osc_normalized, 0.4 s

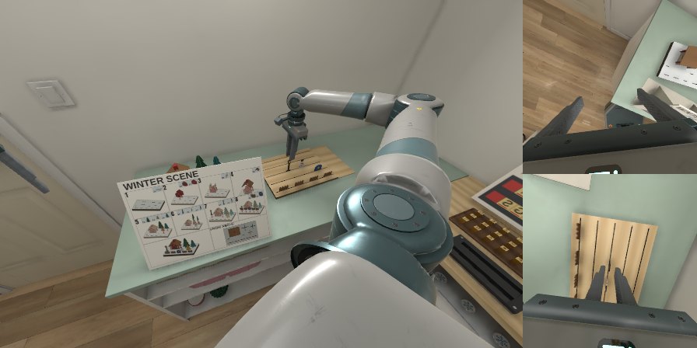R 454 -633 116, 0 0 -100, 91 -42 0, 22. L 683 160 309, 0 1 -100, 9 -100 -1, 128. Base. Head -47 44. Camera 111 -63 629, 49 -52 -70, -73 -68 0

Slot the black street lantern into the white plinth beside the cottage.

[-0.002, -0.005, -0.004, 0.004, 0.002, 0.001, 0.65, 0.000, 0.000, 0.000, 0.000, 0.000, 0.000, -1.00, 0.000, 0.000, 0.000, 0.000, 0.000]
